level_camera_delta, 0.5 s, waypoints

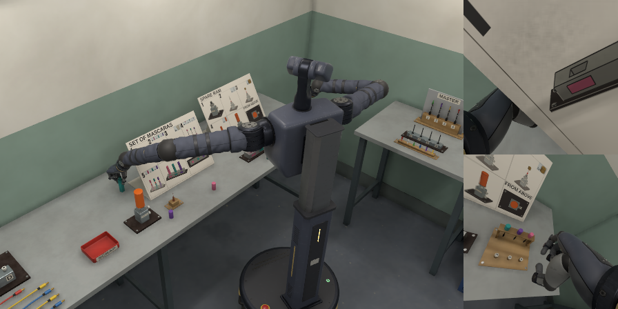R 391 1321 2240, 0 100 0, -45 0 89, 11, tips 18 29 106, 18 65 108, 6 43 74, -10 40 66, -22 39 60. L -535 1433 1741, 0 100 0, 75 0 -66, 14, tips 16 -34 123, 24 -62 125, 6 -62 125, -10 -40 62, -21 -39 57. Base. Camera 1494, 0 59 81, 100 0 0

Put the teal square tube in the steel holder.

R500500500t501500501i500500500m500499500r500500500l500500500 L529393494500502498486t501484494i498509497m499510496r500500495l500499496 B500500500
